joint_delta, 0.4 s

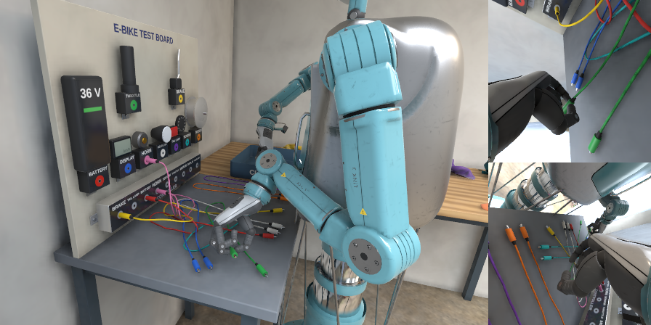R joints 92 72 -120 132 90 -31 -71, 310 -194 115, 33 9 -94, -37 93 -4, 12, tips 17 28 106, 18 66 108, 6 43 74. L joints -13 13 -37 130 -47 -107 46, 255 229 37, -20 35 -91, -86 -50 0, 0, tips 18 -36 105, 18 -57 108, 6 -44 65. Torso joints 336. Base. Camera 92 738 429, 26 -92 -30, -96 -29 4

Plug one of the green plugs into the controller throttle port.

R500500500500500500500501t500500500i500500500m500500501 L584498430543525486358500t501492496i502510494m500499498
